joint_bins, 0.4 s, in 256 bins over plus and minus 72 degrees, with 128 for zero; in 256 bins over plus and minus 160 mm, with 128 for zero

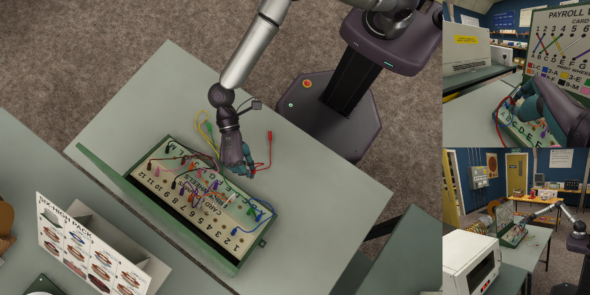R joints 45 69 40 67 40 47 -73, 690 -58 1034, 3 64 -76, 88 34 32, 0, tips 15 36 124, 17 58 126, 6 45 63, -10 43 56, -22 41 51. Torso joints 789. Base. Camera 993 70 2192, -25 -20 -95, -60 80 -1

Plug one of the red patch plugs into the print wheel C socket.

116 150 125 101 125 131 128 0 128 128 128 128 128 128 128 128 128 128 128 128 128 128 128 128 128 128 128
